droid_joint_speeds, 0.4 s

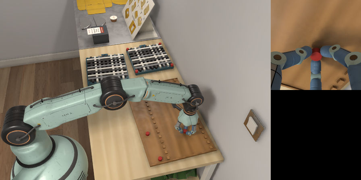R joints 136 75 41 5 69 -2, -524 -490 35, 0 0 -100, -72 -70 0, 16, tips 0 -16 147, 15 9 147, -13 8 148. Torso joints 291. Base. Camera -702 254 1073, 37 -59 -72, -85 -53 0

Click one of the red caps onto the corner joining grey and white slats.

[-0.20, -0.38, 0.50, 0.03, -0.13, 0.45, 1.00, 0.000, 0.020, -0.012, -0.029, -0.018, -0.018, 0.024, -0.014, -0.017, 0.000, 0.000, 0.000, 0.000]
